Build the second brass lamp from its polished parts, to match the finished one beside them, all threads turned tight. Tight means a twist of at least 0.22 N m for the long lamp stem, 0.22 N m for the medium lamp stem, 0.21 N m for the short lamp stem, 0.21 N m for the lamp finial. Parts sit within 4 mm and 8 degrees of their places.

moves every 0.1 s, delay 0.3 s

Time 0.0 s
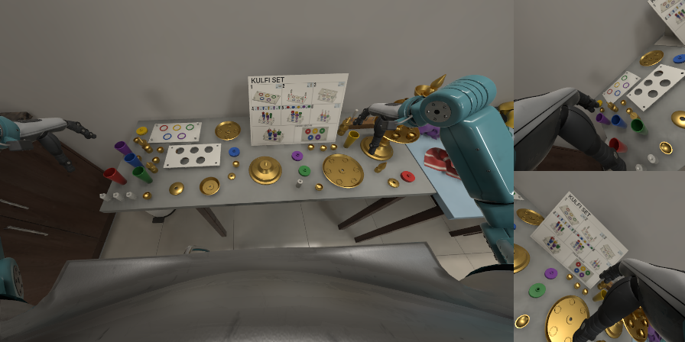C559 R584596342500600500495500600096t515488623i521606624m504606625e619578261 L377595326500600500505500400096t515512623i521394624m504394625e387585242 E497559

hold
R500497499500499500500
R500492497500498500500
R501483495500497500500
R501472492500495500500
R501463489500493500500
R501457486500491500500
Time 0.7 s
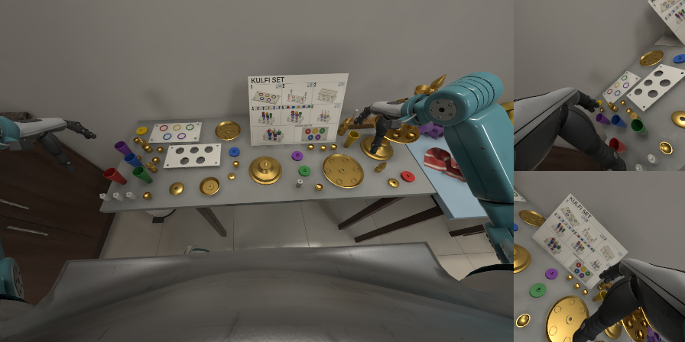C559 R584591340500600500492500600096t515488623i521606624m504606625e620576261 L377595326500600500505500400096t515512623i521394624m504394625e387585242 E497559

R500457486500491500500
R500461488499493500500
R501470491499495500500
R501481494500496500500e505487503
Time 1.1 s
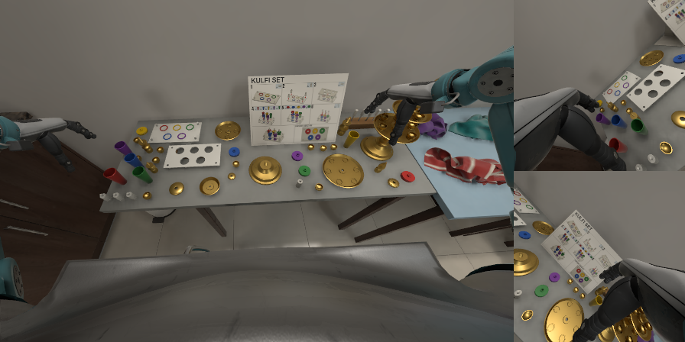C559 R584575335500600501481499598096t515488623i521606624m504606625e624568264 L377595326500600500505500400096t515512623i521394624m504394625e387585242 E497559

R500490497e505491499
hold
hold
hold
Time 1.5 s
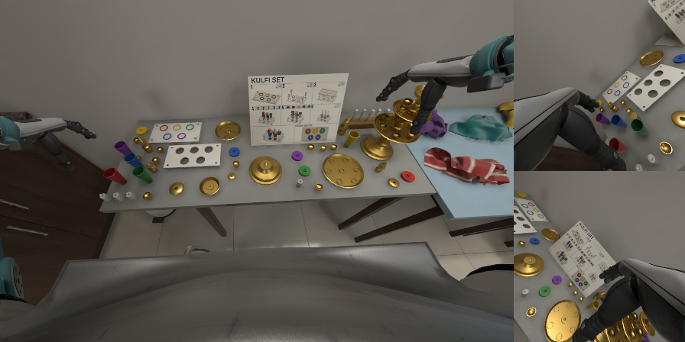C559 R585566332501600500475500597096t515488623i521606624m504606625e627562265 L377595326500600500505500400096t515512623i521394624m504394625e387585242 E497559

hold
hold
B503497506
B510491520
B518482537
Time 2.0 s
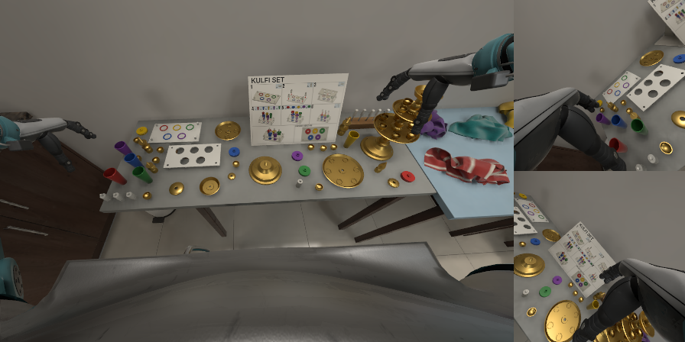C559 R585565332500600500475500597096t515488623i521606624m504606625e627562265 L377595326500600500505500400096t515512623i521394624m504394625e387585243 E497559

B526476552
B530473559
B530473558
B525476550
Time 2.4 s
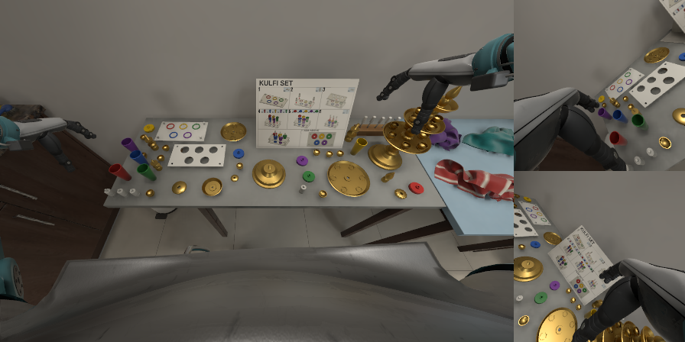C559 R585566332500600500475500597096t515488623i521606624m504606625e626562261 L377595326500600500505500400096t515512623i521394624m504394625e385585244 E497559

B518483537
R500499498 B508492518
R499499498500500500500
hold
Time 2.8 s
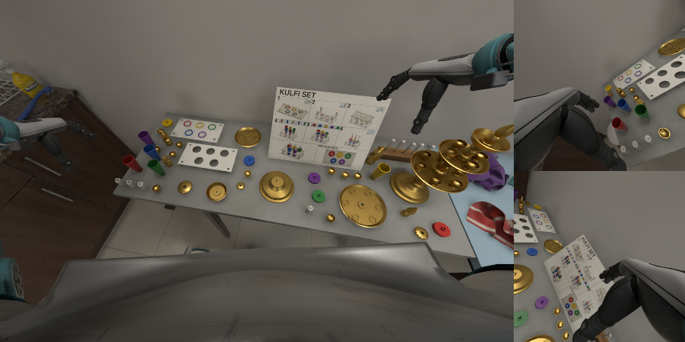C559 R585566332500600500475500597096t515488623i521606624m504606625e626562265 L377595325500600500505500400096t515512623i521394624m504394625e386585242 E497559

hold
hold
hold
hold
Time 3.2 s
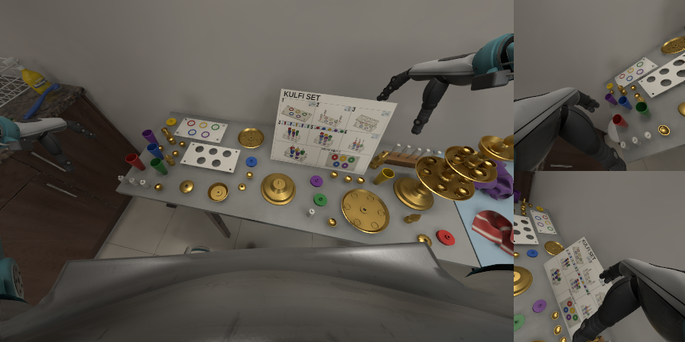C558 R585565332500600500475500597096t515488623i521606624m504606625e627562266 L377595326500600500505500400096t515512623i521394624m504394625e387585243 E497559

R499499499
hold
hold
hold
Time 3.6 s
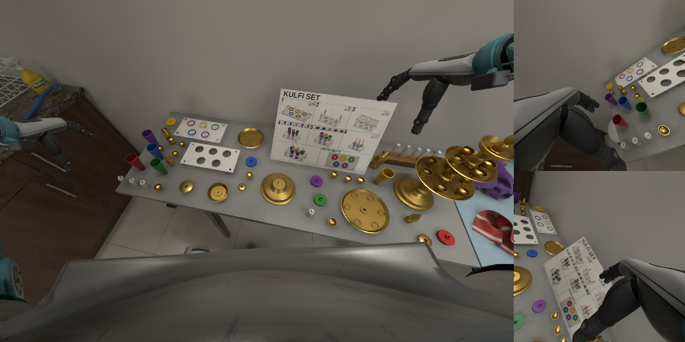C559 R585565332500600500475500597096t515488623i521606624m504606625e627562265 L377595326500600500505500400096t515512623i521394624m504394625e387585243 E497559

hold
Li499500500m500510500
Li497500500m500534493
Li495500500m501554471
Li495500500m502548457
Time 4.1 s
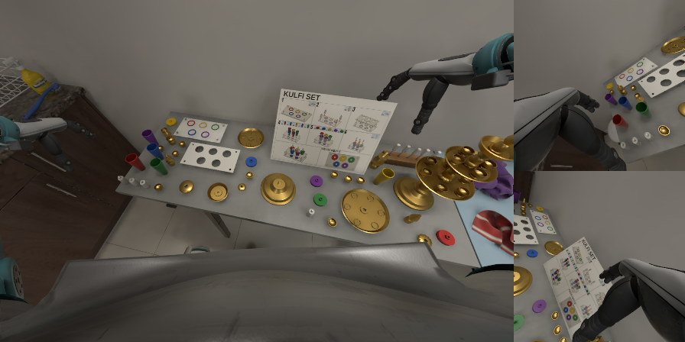C559 R585565332500600500475500597096t515488623i521606624m504606625e627562265 L377595326500600500505500400096t515512623i521394624m504396625e387585242 E497559

Lm502526462
hold
hold
Lm500500495
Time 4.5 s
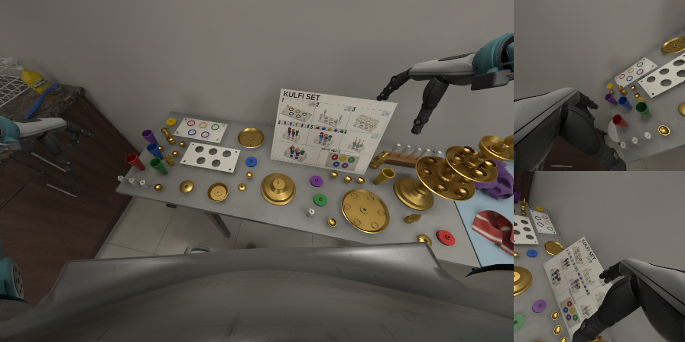C559 R585565332500600500475500597096t515488623i521606624m504606625e627562265 L377595326500600500505500400072t515512623i515395624m506455584e387585242 E497559

hold
L502502500500501500500t500495502i500511502
L505506501500503500500t500489501i500516501
L512513501500506500500t500488501i500508501
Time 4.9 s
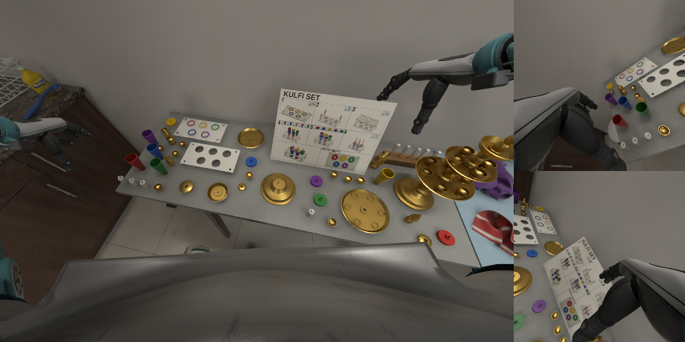C559 R585565332500600500475500597096t515488623i521606624m504606625e627562265 L377595326500600500505500400071t515512623i515395624m506456575e387585242 E497559

L520522502500509500500t500488500i500505500
L527530503500512500500i500502499
L531534503500515500500
L533537503500516500500t500506499i500502500
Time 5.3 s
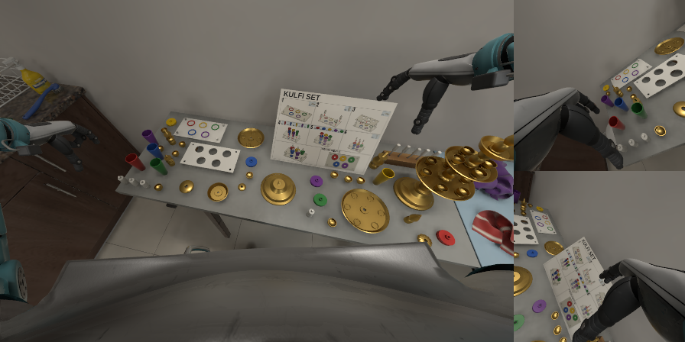C559 R585565332500600500475500597096t515488623i521606624m504606625e627562265 L384602326500600500494500400050t515497627i515409625m506456574e389587241 E497559

L533537504500516500500t500499500i500507500m500500498
L533537503500516500500t500499499i500499500m501500500
L533537503500516499500i500498500m500500501
L533537504501516499500i500496500m500500501
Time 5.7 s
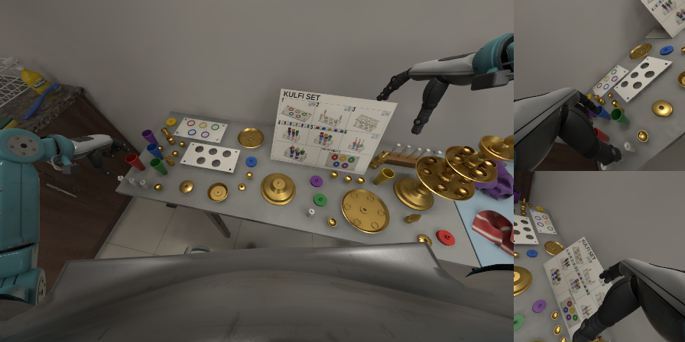C559 R585565332500600500475500597096t515488623i521606624m504606625e627562265 L398618328500600500471499404047t515497625i515414625m506456573e394592239 E497559

L533537504501515500500e516511504
L533537503500514500500e517511505
L533537503500513500500
L530535503500512500500
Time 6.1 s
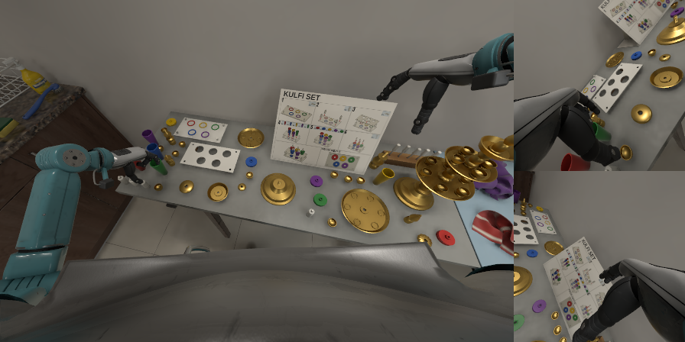C559 R585565332500600500475500597096t515488623i521606624m504606625e627562265 L410632329500600500452500412048t515496624i515410625m506456575e400596240 E497559

L527532503500511500500
L522526503501508500500
L515518501501505500500
L508509500
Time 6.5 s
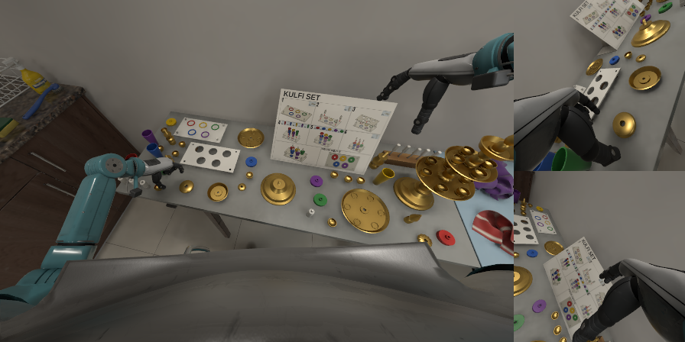C559 R585565332500600500475500597096t515488623i521606624m504606625e627562265 L423647330500600499437500423048t515496624i515410625m506456575e406600243 E497559

L503503500
hold
hold
hold
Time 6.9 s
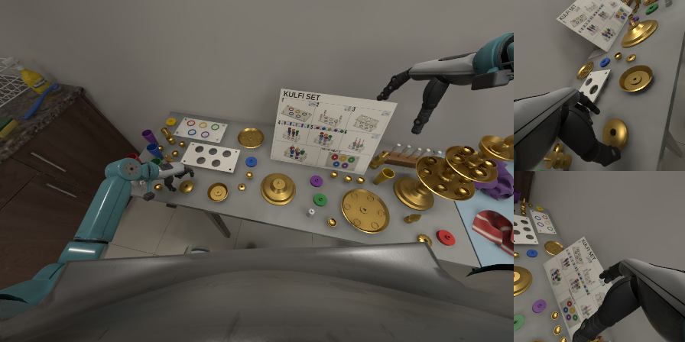C559 R585565332500600500475500597096t515488623i521606624m504606625e627562265 L428652331500600500433500426048t515496624i515410625m506456575e409601244 E497559

hold
L500504500
L501510500499500500500
L501517500
L501520500
L501518500
